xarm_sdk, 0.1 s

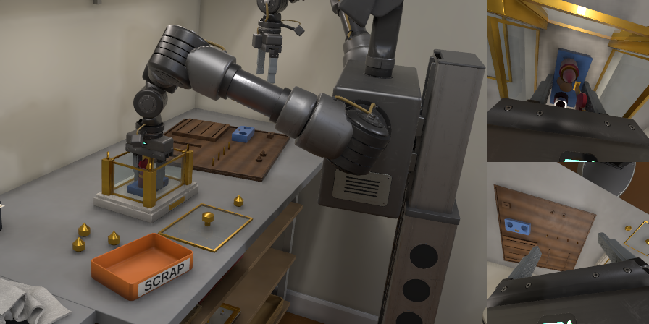R 366 -286 1083, 0 0 -100, -46 89 0, 110. L 566 83 852, 0 0 -100, 98 -20 0, 53. Base. Camera 47 1338 1423, 20 -91 -35, -97 -25 8
right.set_servo_cartesian([365.8, -285.8, 1082.8, 179.8, 0.1, -152.5])
right.set_gripper_position(850)
left.set_servo_cartesian([565.9, 83.2, 852.4, 179.8, 0.1, 78.7])
left.set_gripper_position(413)
base.move(0.0, 0.0, 0.0)

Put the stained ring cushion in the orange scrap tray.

right.set_servo_cartesian([365.8, -285.9, 1082.8, 179.8, 0.1, -152.5])
left.set_servo_cartesian([565.0, 83.0, 855.7, 179.8, 0.1, 78.7])
left.set_gripper_position(379)
